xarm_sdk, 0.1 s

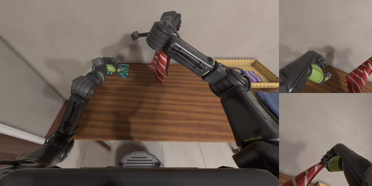R 630 -140 1154, 62 -41 -67, 69 -12 71, 0, tips 15 41 125, 22 51 126, 4 50 126, -12 46 122, -28 49 109. L 525 100 1034, 54 -70 -46, -84 -50 -23, 22, tips 15 -29 124, 21 -65 125, 4 -66 125, -13 -66 122, -28 -67 109. Base. Head 0 52. Camera 98 0 1353, 62 0 -79, 0 -100 0
right.set_servo_cartesian([630.1, -139.7, 1153.8, 133.3, 12.0, 67.5])
right.set_gripper_position(0)
right.move_thumb(14.9, 41.1, 124.9)
right.move_index(22.3, 51.2, 125.9)
right.move_middle(3.8, 49.7, 125.5)
right.move_ring(-12.0, 46.4, 121.8)
right.move_little(-27.9, 48.6, 109.4)
left.set_servo_cartesian([525.4, 99.5, 1033.9, -153.7, -58.9, -82.1])
left.set_gripper_position(191)
left.move_thumb(15.3, -28.7, 124.2)
left.move_index(20.8, -65.1, 125.3)
left.move_middle(3.9, -65.5, 125.2)
left.move_ring(-12.7, -65.7, 121.7)
left.move_little(-27.6, -67.4, 109.1)
base.move(0.0, 0.0, 0.0)
head.move(0.0, 51.9)

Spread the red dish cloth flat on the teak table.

right.set_servo_cartesian([636.2, -146.5, 1154.3, 130.4, 13.4, 62.8])
right.move_thumb(16.6, 59.5, 117.6)
right.move_index(20.1, 39.1, 120.8)
right.move_middle(4.0, 44.2, 122.6)
right.move_little(-27.8, 49.4, 109.4)
left.set_servo_cartesian([525.8, 89.6, 1021.7, -154.0, -63.0, -80.3])
left.set_gripper_position(196)
left.move_thumb(15.3, -28.5, 124.5)
left.move_index(20.5, -65.3, 125.3)
left.move_middle(3.8, -65.2, 125.1)
left.move_ring(-12.7, -66.0, 122.2)
left.move_little(-28.1, -67.6, 109.3)
base.move(0.0, 0.1, 0.0)
head.move(0.1, 51.8)
